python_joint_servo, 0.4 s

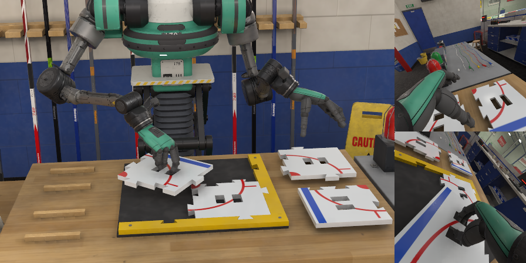R joints 29 37 -50 107 46 -57 -4, 426 -39 73, 1 2 -100, 59 81 3, 16, tips 15 32 124, 24 63 125, 6 63 125, -10 42 56, -22 42 51. L joints 4 13 3 120 -35 -95 88, 447 414 189, 44 20 -88, 5 -98 -19, 96, tips 15 12 123, 21 -106 124, 4 -106 125, -13 -107 122, -28 -104 102. Torso joints 348. Base. Camera 1963 -50 785, -93 6 -36, 7 100 -2
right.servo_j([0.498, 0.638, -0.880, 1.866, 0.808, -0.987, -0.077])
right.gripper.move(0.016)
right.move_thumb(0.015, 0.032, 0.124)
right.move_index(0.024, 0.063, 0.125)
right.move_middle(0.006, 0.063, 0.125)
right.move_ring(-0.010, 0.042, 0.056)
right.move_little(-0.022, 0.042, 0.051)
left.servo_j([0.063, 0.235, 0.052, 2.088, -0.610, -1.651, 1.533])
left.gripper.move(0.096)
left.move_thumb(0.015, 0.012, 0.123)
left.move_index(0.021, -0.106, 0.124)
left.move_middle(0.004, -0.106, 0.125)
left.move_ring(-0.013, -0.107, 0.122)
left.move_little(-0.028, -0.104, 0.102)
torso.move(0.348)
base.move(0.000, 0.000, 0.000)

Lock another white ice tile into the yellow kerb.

right.servo_j([0.581, 0.465, -1.031, 1.821, 0.892, -1.049, -0.289])
right.gripper.move(0.001)
right.move_thumb(0.018, 0.059, 0.112)
right.move_index(0.022, 0.049, 0.120)
right.move_middle(0.005, 0.051, 0.119)
right.move_little(-0.021, 0.042, 0.051)
left.servo_j([0.062, 0.235, 0.052, 2.089, -0.609, -1.650, 1.533])
